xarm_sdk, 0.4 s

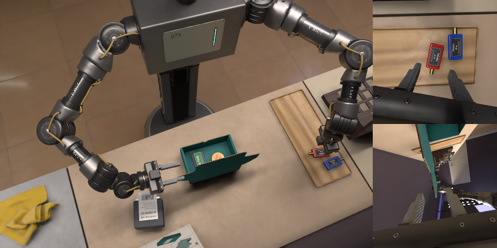R 504 -164 1114, 0 99 -17, -100 0 -1, 44. L 535 484 963, 4 23 -97, 98 -18 0, 56. Base. Camera 793 -231 2251, -38 12 -92, 29 96 1
right.set_servo_cartesian([503.6, -163.9, 1114.3, -175.6, 80.1, -85.6])
right.set_gripper_position(340)
left.set_servo_cartesian([535.3, 484.2, 962.8, -179.9, -13.5, 79.8])
left.set_gripper_position(434)
base.move(0.0, 0.0, 0.0)

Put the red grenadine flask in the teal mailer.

right.set_servo_cartesian([503.2, -163.4, 1113.7, -175.7, 80.2, -85.6])
left.set_servo_cartesian([538.5, 491.2, 962.6, -180.3, -14.0, 81.9])
base.move(-0.1, 0.0, 0.0)
